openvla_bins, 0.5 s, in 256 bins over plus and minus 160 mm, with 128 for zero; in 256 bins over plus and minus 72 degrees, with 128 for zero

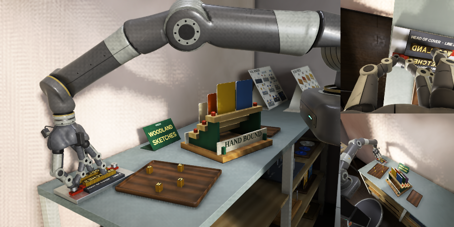R -289 197 863, 6 97 22, 52 -22 83, 0, tips 0 -12 175, 30 94 176, 0 10 178, -30 95 177. Base. Camera 1297, -5 -98 -21

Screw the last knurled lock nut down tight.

129 129 126 132 217 147 0 128 123 130 128 137 124 128 135 131 128 137 123 128 128 128
